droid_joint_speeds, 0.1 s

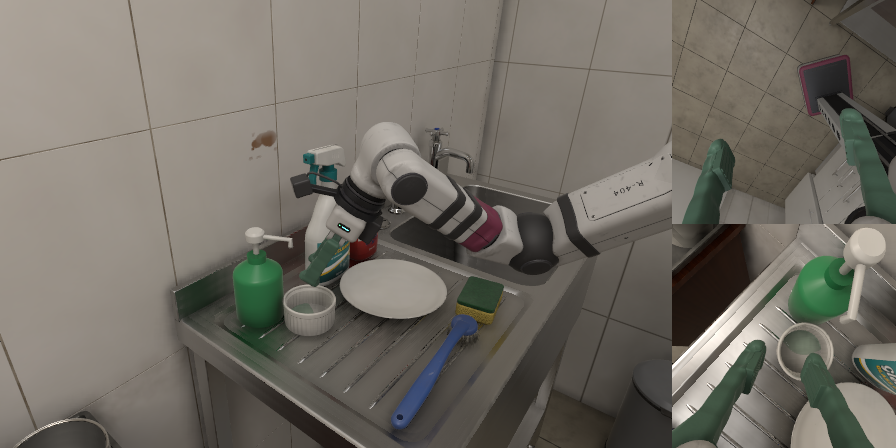R joints 34 31 94 21 -100 26, 560 -395 139, 45 -15 -88, -31 -95 0, 36. L joints 14 135 117 -43 84 -157, 270 288 372, 0 0 -100, 0 -100 0, 100. Torso joints 835. Camera 594 198 499, -10 -89 -44, -99 10 1

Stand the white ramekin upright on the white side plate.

[-0.19, -0.17, -0.21, -0.15, 0.36, -0.10, 0.64, 0.04, -0.05, 0.01, -0.03, 0.04, 0.03, 0.00, 0.000]
